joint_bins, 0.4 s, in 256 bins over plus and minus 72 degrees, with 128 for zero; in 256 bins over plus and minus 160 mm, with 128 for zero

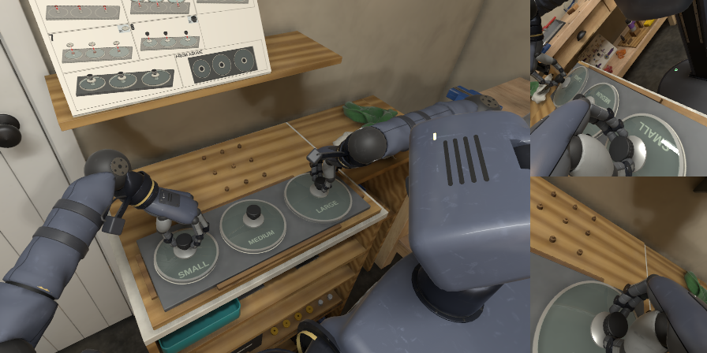R joints 105 52 -93 137 66 -96 100, 434 -177 85, 0 1 -100, 96 -28 0, 26, tips 14 26 124, 24 67 125, 7 68 125, -10 42 56, -22 41 51. L joints 88 56 -77 101 125 -86 -67, 443 193 84, 0 0 -100, 42 91 0, 26, tips 16 -26 124, 24 -67 125, 7 -68 125, -10 -42 56, -22 -42 51. Torso joints 524. Base. Camera 11 306 671, 59 -43 -68, -54 -84 5

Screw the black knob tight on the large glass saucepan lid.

126 142 131 131 127 151 90 90 126 118 130 129 135 129 128 136 129 128 128 128 128 128 128 130 139 125 140 121 149 157 87 129 138 130 128 121 128 128 122 129 129 128 128 128 128 128 128 128 128 128
